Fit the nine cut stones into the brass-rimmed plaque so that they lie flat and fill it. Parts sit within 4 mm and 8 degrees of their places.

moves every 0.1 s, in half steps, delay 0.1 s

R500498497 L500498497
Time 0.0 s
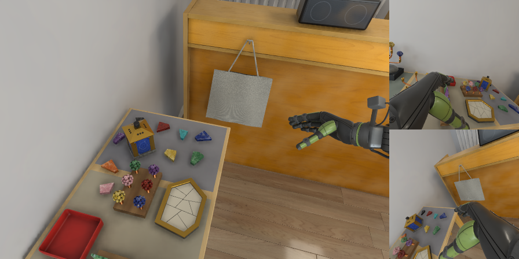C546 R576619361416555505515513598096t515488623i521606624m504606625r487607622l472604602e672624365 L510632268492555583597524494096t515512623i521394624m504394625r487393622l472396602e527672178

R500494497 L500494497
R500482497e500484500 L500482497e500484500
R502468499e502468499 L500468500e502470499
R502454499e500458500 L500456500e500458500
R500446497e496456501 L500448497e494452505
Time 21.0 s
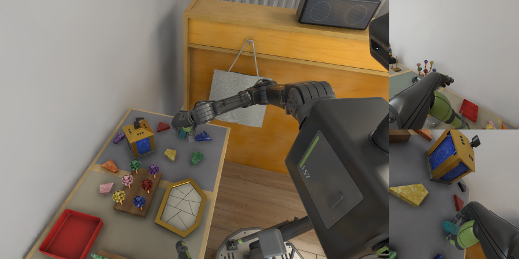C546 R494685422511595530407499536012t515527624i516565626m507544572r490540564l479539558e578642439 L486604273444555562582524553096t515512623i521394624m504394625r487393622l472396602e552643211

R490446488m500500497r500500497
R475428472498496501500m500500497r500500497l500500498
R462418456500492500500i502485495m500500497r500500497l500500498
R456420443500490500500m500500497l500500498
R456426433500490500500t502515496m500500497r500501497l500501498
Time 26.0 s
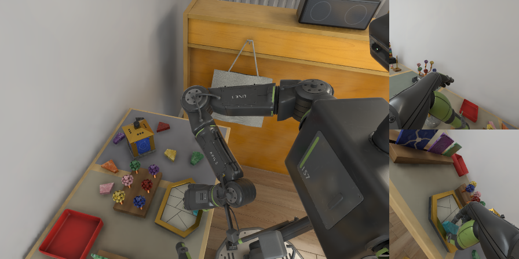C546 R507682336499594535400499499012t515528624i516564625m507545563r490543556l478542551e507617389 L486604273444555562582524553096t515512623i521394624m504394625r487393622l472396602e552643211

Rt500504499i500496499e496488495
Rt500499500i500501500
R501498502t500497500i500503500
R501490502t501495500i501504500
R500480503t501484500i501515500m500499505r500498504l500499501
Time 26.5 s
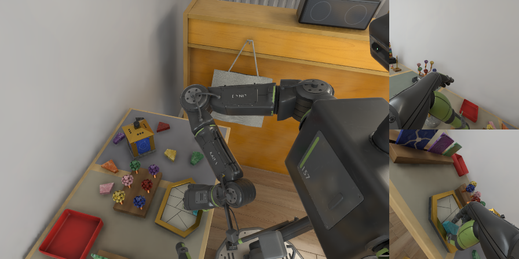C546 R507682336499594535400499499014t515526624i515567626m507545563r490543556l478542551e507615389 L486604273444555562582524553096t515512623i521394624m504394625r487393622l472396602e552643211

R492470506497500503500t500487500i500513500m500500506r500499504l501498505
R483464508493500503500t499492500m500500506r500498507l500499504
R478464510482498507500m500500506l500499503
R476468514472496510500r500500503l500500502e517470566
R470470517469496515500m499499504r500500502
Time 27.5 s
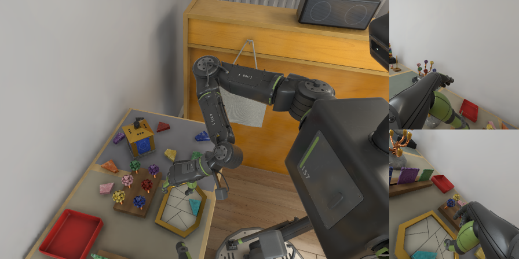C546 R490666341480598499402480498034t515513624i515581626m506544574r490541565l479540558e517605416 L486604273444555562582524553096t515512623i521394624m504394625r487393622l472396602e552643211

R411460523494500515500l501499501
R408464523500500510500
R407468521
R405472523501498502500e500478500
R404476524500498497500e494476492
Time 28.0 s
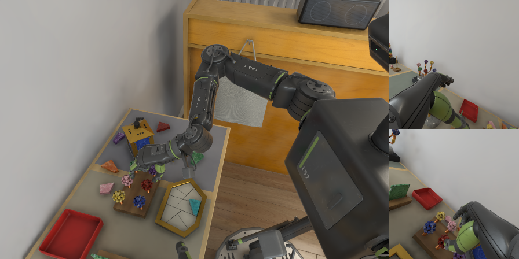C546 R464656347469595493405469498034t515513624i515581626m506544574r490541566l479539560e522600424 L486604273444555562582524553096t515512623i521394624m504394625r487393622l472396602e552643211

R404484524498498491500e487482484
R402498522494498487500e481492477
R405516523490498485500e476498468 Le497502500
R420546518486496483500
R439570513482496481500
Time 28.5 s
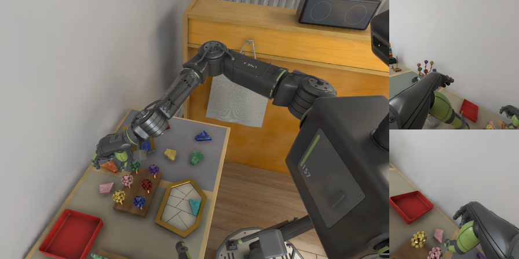C546 R437655353478597489402478497034t515513624i515581626m506544574r490541566l479539560e518595419 L486604273444555562581524553096t515512623i521394624m504394625r487393622l472396602e553643211

R463584509477496478500
R488592504475496479500
R503576500479498484500
R509550498484498487500
R507524499
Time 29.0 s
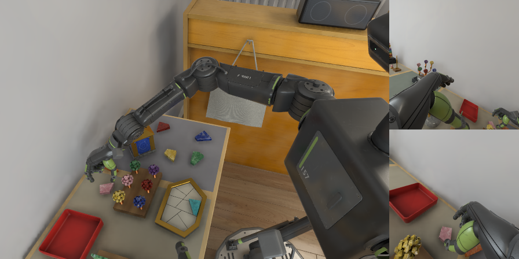C546 R428677355499595468400497496034t515513624i515581626m506544574r490541566l479539560e514608411 L486604273444555562582524553096t515512623i521394624m504394625r487393622l472396602e552643211

R504506499497500500500
hold
hold
hold
R502508496
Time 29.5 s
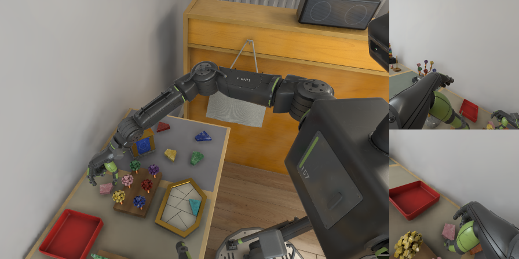C546 R429679354500594466400499495034t515513624i515581626m506544574r490541566l479539560e514609411 L486604273444555562582524553096t515512623i521394624m504394625r487393622l472396602e552643211

R502520493500498500500e493508485
R502528493
R503530497
R504528499
R503518500
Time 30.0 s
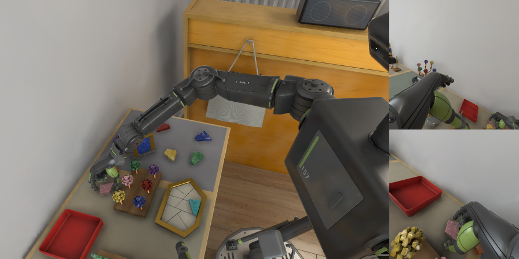C546 R429686353501594466400499494034t515513624i515581626m506544574r490541566l479539560e513611409 L486604273444555562582524553096t515512623i521394624m504394625r487393622l472396602e553643211

R504510499
Rt500501500
Rt500501500
hold
hold
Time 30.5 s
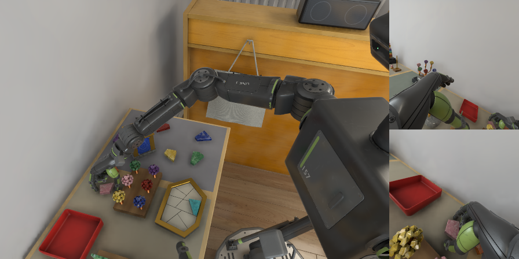C546 R429687353501594465400499495034t515513624i515581626m506544574r490541566l479539560e513613408 L486604273444555562582524553096t515512623i521394624m504394625r487393622l472396602e552643211

hold
R504500499t500505501i500495500
R503492500
R503492500t500505500i499495500
Rt500504500i500495500
Rt500504500i500494500
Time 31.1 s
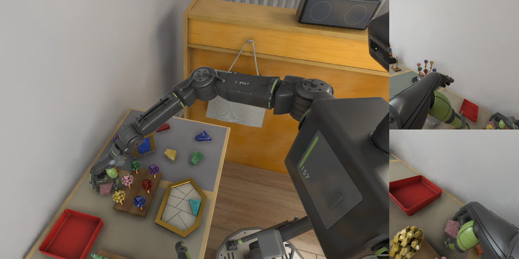C546 R429686353501594466400499494026t515518625i515575626m506543574r490541566l479539560e513612409 L485604273444555562582524553096t515512623i521394624m504394625r487393622l472396602e552643211

Rt500504500i500494500
R503496500t500505500i500494500
Rt500503499i500497499
R501494502t500507498i500493498m500500499r500500498l500501499
R503486500t501511497i501489497m501500497r500500497l500500497
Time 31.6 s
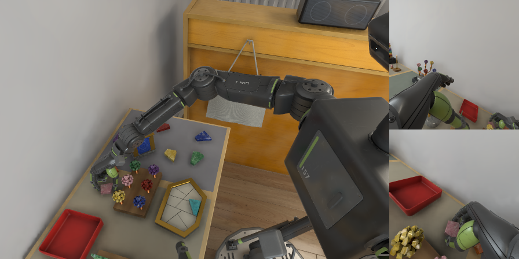C546 R429686353501594466400499495022t515520625i515572626m506543574r490541566l479539560e513612409 L486604273444555562582524553096t515512623i521394624m504394625r487393622l472396602e552643211

R503468500t501511498l501500497
R504448499500502500500m500500497r500500497l501500497
R509422498500506500500t501511498i502489498m500500497r500500497l501501497e504456517
R515406496500512500500m500500497e506444521
R525402496500514500500t501513498i502487498m500500497r500500497l500500498e511444527
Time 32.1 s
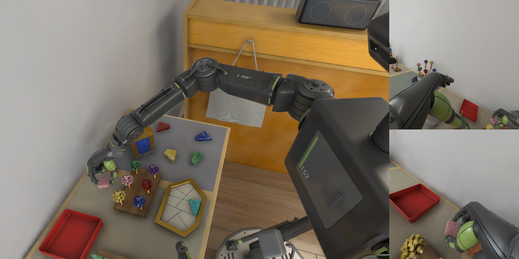C546 R430670353499594466400499500020t515521624i516571625m506544569r490540561l479540555e515602414 L486604273444555562582524553096t515512623i521394624m504394625r487393622l472396602e552643211

R535404492500514500500t501514498i501486497m500500497l500500498e514452524
R547410491499514498500t501514497m500500497r500501497l500500498e517456525
R560422488499514498500m500500497l500501498e520462525
R574438487500514500500m500500497r500501498e525468528
R586452485500514500500e525478528
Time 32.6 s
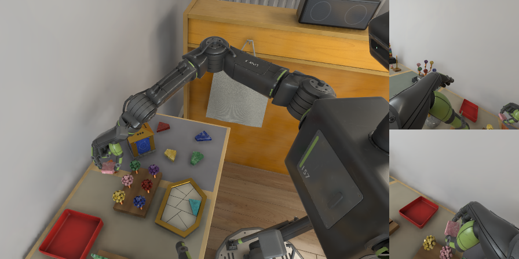C546 R444647351494594466401498514020t515522624i515570626m506544564r490541558l479541552e521591422 L486604273444555562582524553096t515512623i521394624m504394625r487393622l472396602e553643211

R594470483500514497500m500501499r499501498l500501499e523486525
R599486482500514497500e517488515
R600504481500514497500
R597516481500514500500
R593532482500512500500
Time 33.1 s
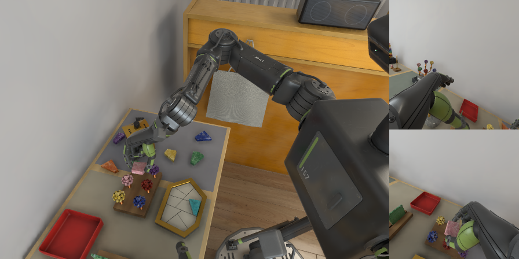C546 R467644347489594467404498526020t515522624i515570626m506545563r490542556l478542551e526588427 L486604273444555562582524553096t515512623i521394624m504394625r487393622l472396602e552643211

R584552483500512497500
R571568486500514497500e477530478
R555580489500514497500e473540473
R541588493500514500500e471548470
R530590496500514500500
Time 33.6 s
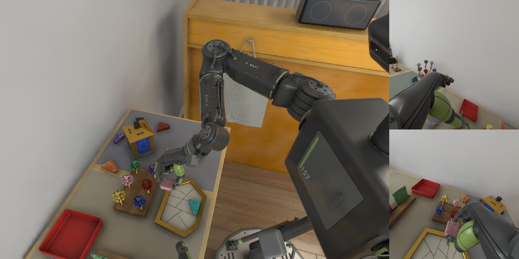C546 R487664343485594469408499540020t515522624i515570626m506545563r490542556l478542551e520599422 L486604273444555562582524553096t515512623i521394624m504394625r487393622l472396602e552643211

R520574496500510500500
R512552498500508500500
R504526499
R503506500
hold
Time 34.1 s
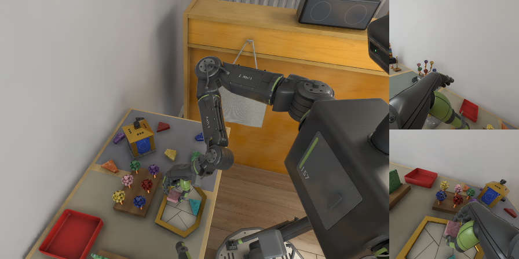C546 R489677343483594470411499546020t515522624i515570626m506545563r490542556l478542551e518608418 L486604273444555562582524553096t515512623i521394624m504394625r487393622l472396602e552643211

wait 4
R498496501
hold
hold
hold
R502496496503500497500
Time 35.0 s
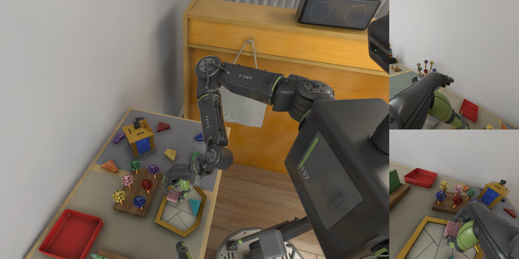C546 R489677343483594470411499546020t515522624i515570626m506545563r490542556l478542551e518607418 L486604273444555562582524553096t515512623i521394624m504394625r487393622l472396602e552643211

R502496493506500495500
R501506494
R502516499
R504518502e498504494
R501514502
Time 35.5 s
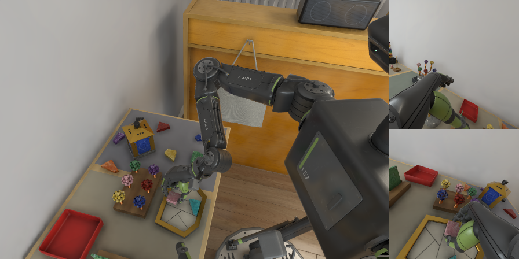C546 R489679342486595473411500546020t515522624i515570626m506545563r490542556l478542551e516608415 L486604273444555562582524553096t515512623i521394624m504394625r487393622l472396602e552643211

R498508501
R498506501
R498500501
hold
hold
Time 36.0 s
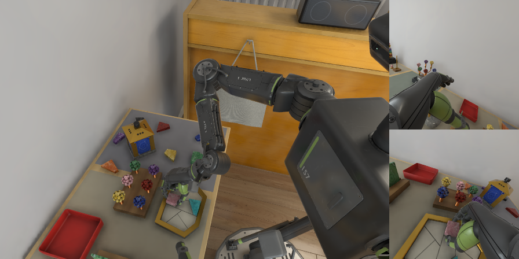C546 R488681342486595473411500546020t515522624i515570626m506545563r490542556l478542551e516609415 L486604273444555562582524553096t515512623i521394624m504394625r487393622l472396602e552643211

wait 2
R503500500t500507499i501493499
R504502499t500501500i500499500
R504500499t500498500i500502500
R503494500t500496500i500504500
R500488500t500492500i500509500m500499503r500499502l500499501
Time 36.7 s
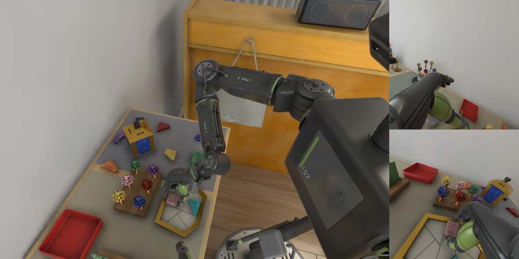C546 R489681342485595473411500546024t515519624i515573626m506545563r490542556l478542551e516609415 L486604273444555562582524553096t515512623i521394624m504394625r487393622l472396602e552643211

R501480502t500494500m500500506r501497503l501497503
R501462502504498502500i500504500m500499507r500499506l500498505
R501442502507496505500m500500506
R498418507512490508500m500500505r500500503l500500502e501448507
R496400514519486511500r500500502l500501503e505432509
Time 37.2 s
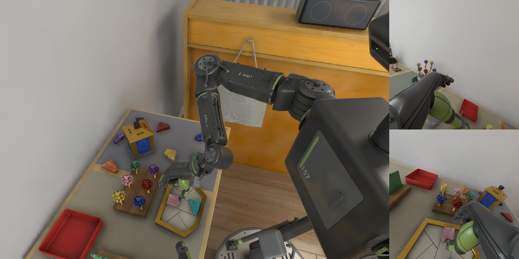C546 R488668343483596477409494542033t515513624i515580626m506544572r490540562l478539556e516601416 L486604273444555562582524553096t515512623i521394624m504394625r487393622l472396602e552643211

R493394523523484512500m500500502r500500502e515430521
R489398532520482512500t500501500r500500502l501500502e529434530
R482406545519482511500r500500502l501500501
R477412557517484512500r500500502
R472426571516484510500l500500501
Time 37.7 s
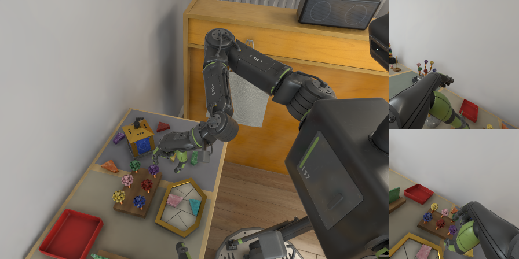C546 R484644352476597491406479526032t515514624i515580626m506544574r490540565l479540558e523587424 L486604273444555562582524553096t515512623i521394624m504394625r487393622l472396602e552643211

R467442580518482509500
R463458589516482507500l500499501e588508568
R461472595516482507500e588518558
R460486597517482505500
R460496597517482502500
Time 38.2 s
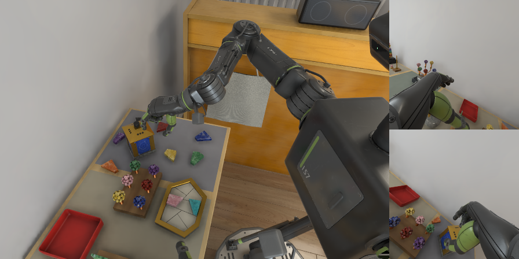C546 R472632379469595501405469504032t515514624i515580626m506544574r490540566l478539560e550589444 L486604273444555562582524553096t515512623i521394624m504394625r487393622l472396602e553643211

R460508597516482500500
R461520595514482502500
R462532593514482499500
R463540589515482496500
R466552582515482496500
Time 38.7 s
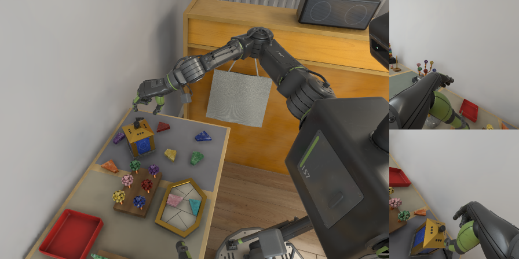C546 R461639405470595508406472483032t515514624i515580626m506544574r490540566l478539560e561595449 L486604273444555562582524553096t515512623i521394624m504394625r487393622l472396602e552643211

R466560576515482496500
R468570569515482493500
R472574564515482490500
R474578560517482492500
R476582556518484491500
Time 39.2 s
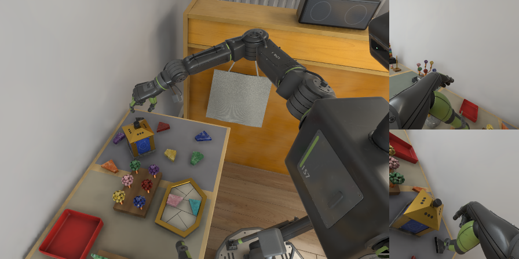C546 R452657423475595515408481466032t515514624i515580626m506544574r490540566l478539560e558596448 L486604273444555562582524553096t515512623i521394624m504394625r487393622l472396602e552643211

R476584553521484488500
R476580550521484488500
R481562543518486491500
R485538535515490493500
R492516519
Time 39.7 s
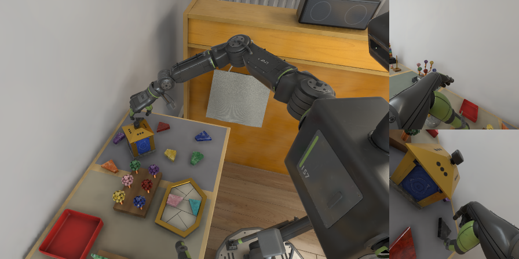C546 R446678438481594528413497451032t515514624i515580626m506544574r490540566l478539560e544600442 L485604273444555562582524553096t515512623i521394624m504394625r487393622l472396602e553643211

hold
hold
hold
hold
hold
hold
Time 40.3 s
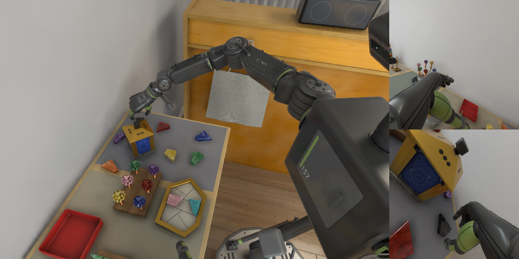C546 R445679439482594530413499450032t515514624i515580626m506544574r490540566l478539560e542601441 L486604273444555562582524553096t515512623i521394624m504394625r487393622l472396602e553643211

hold
R505496496
hold
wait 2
R505506496e496498498
R508516494e495502497
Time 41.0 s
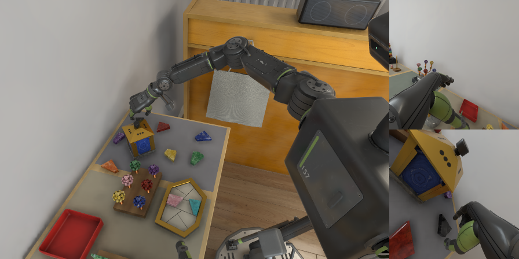C546 R445679439482594530413499450032t515514624i515580626m506544574r490540566l478539560e542601441 L486604273444555562582524553096t515512623i521394624m504394625r487393622l472396602e553643211

R506524495501498502500e491506495
R503528497e489514493
R502526499500500500500e488512492
R503518497e493514495
R502506499e495508497
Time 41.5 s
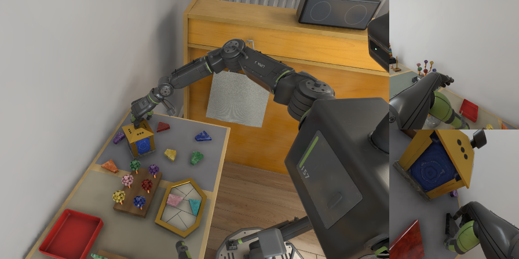C546 R446686439481593530413499450032t515514624i515580626m506544574r490540566l478539560e540603439 L486604273444555562582524553096t515512623i521394624m504394625r487393622l472396602e552643211

hold
hold
Rt501501500
Ri500500499
Rt502501500
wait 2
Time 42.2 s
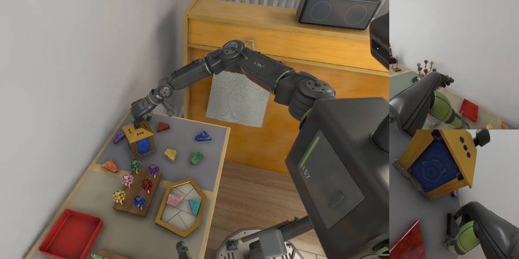C546 R446687439481593531413499450033t514513624i515579625m506544574r490540566l478539560e539603439 L486604273444555562582524553096t515512623i521394624m504394625r487393622l472396602e552643211

R503496500t501505500i500496500
R504490502
R503490500t500505500i500496500
Rt500504500i500496500
Ri500496500
Rt500503500
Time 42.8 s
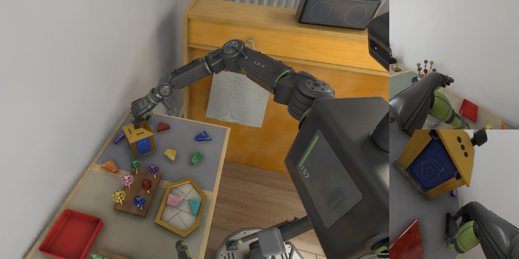C546 R446686439481593530413499450025t515519624i515575625m506544574r490540566l478539560e540603439 L486604273444555562582524553096t515512623i521394624m504394625r487393622l472396602e552643211

Rt500503500i500496500
Rt500504500
R502492499t500503500i500498500
R503486497t501508499i501493499m500500498r500500498l501501498
R502468496t501513497i502487497m500500497r500500497
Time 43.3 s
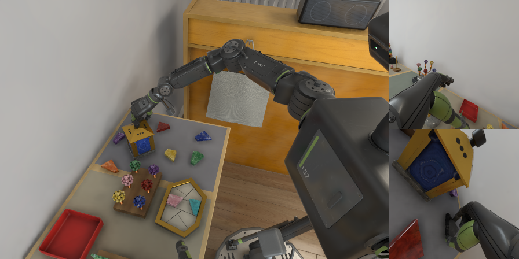C546 R446685439481593530413499450022t515521624i515572625m506544574r490540566l478539560e540603439 L486604273444555562582524553096t515512623i521394624m504394625r487393622l472396602e552643211

R503446495500498500500m500500497l501500497
R508420488500492500500t500514497i501485497m500500497r500500497l501500497
R513402482500486500500i501486497m500500497r500500497
R519398472500484500500t501514497m500500497r500500497l500500498
R524406460500482500500m500500497r500500497l500500498
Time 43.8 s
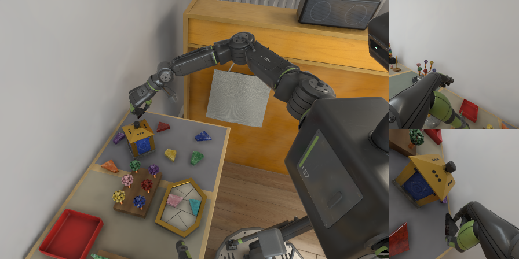C546 R447666436479593529417499444020t515522624i515571625m507544569r490540561l479540555e546598443 L486604273444555562582524553096t515512623i521394624m504394625r487393622l472396602e553643211

R530416445500482500500e530482512
R537426434502482499500m500500497r500501497l500501498e526484510
R541442423500482500500e525490508
R546456417499482498500
R548468413499484498500m500501498r499501499l500501498
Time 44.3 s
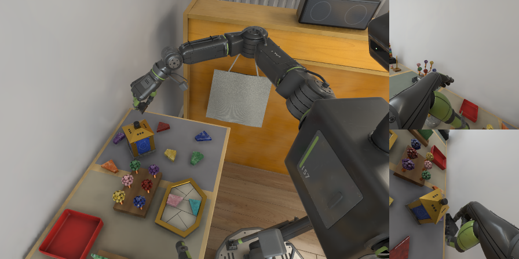C546 R456647419474593525429499430020t515522624i515571625m507544565r490541558l479540553e556594447 L486604273444555562582524553096t515512623i521394624m504394625r487393622l472396602e552643211

R548476410500484500500
R550486409500482500500
R551494407499482498500r500501499
R551502407499482498500
R548506407500482500500
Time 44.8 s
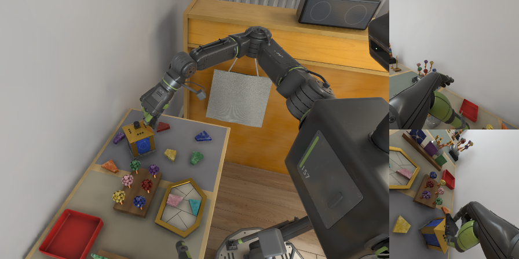C546 R471644392470593520442499418020t515522624i515571625m507545563r490542556l478541551e558594448 L486604273444555562582524553096t515512623i521394624m504394625r487393622l472396602e552643211

R550514409500482500500
R551522410499482498500e473490489
R548530413499482498500e465488485
R545536415498482501500e461492483
R544544418498482501500
